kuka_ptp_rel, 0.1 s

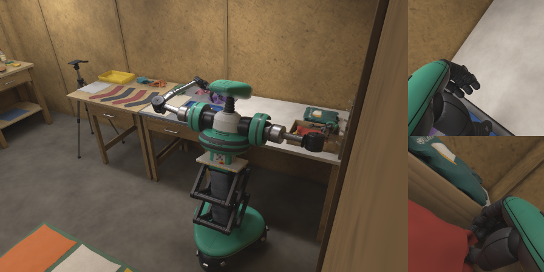R joints 93 99 -93 100 63 -13 26, 565 -547 35, 44 -8 -90, 89 -5 44, 19, tips 15 30 125, 21 64 125, 4 64 126, -12 64 122, -27 66 109. L joints 65 98 -27 129 108 -57 1, 454 259 201, 14 -9 -99, -81 57 -17, 51, tips 15 -14 125, 21 -80 125, 4 -80 125, -12 -81 121, -28 -83 109. Torso joints 142. Base. Camera -1386 -655 1164, 74 42 -53, 46 -88 -5

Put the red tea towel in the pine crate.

R: PTP_REL {A1 -0.07, A2 -0.02, A3 0.66, A4 -0.07, A5 0.73, A6 -0.67, A7 -1.10}
L: GRIP(51.7)
